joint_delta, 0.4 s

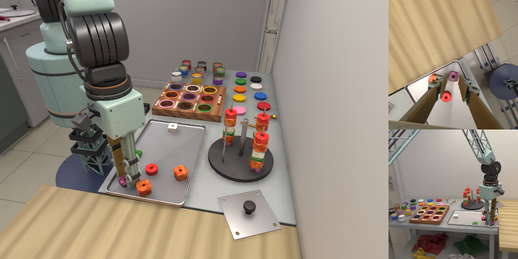R joints 49 44 107 0 30 -103, 522 -567 893, 0 1 -100, -81 59 0, 37. Torso joints 153. Camera 768 -981 1365, -14 79 -59, 98 18 1

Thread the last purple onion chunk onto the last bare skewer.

R504501498498501497500
